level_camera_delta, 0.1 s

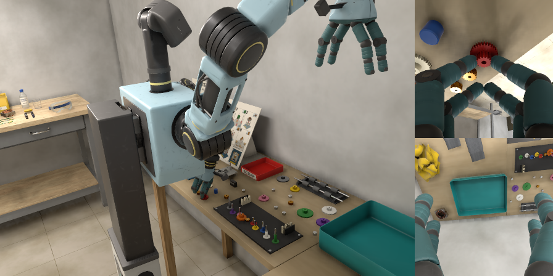R 282 137 723, 0 100 0, -45 0 89, 112, tips 19 -66 131, 19 66 131, -19 66 131, -19 -66 131. L -87 701 1220, -31 94 13, -39 0 -92, 13, tips 18 15 131, 19 -15 131, -19 -8 129, -19 8 129. Base. Camera 727, -3 36 93, 100 8 0

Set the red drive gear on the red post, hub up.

R500500500500500500500 L501475499500500500487t500495498i500507497m500500499r500500499 B500500500
